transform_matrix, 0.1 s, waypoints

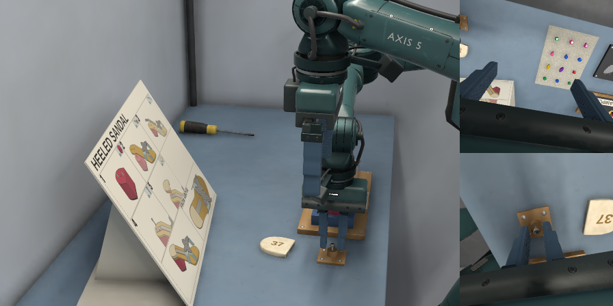R 350 168 35, 0 0 -100, 100 2 0, 20. L 349 449 307, 0 0 -100, 0 100 0, 110. Base. Camera 252 1291 683, 23 -89 -39, -97 -24 -2
right matrix: -0.016 1.000 0.000 0.350 1.000 0.016 0.003 0.168 0.003 0.000 -1.000 0.035; gripper: 0.020
left matrix: -1.000 0.000 0.000 0.349 0.000 1.000 -0.001 0.449 0.000 -0.001 -1.000 0.307; gripper: 0.110
base: 0.000 0.000 0.000

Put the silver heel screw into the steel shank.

right matrix: -0.017 1.000 0.000 0.351 1.000 0.017 0.003 0.168 0.003 0.000 -1.000 0.036; gripper: 0.000
base: 0.000 0.001 0.001
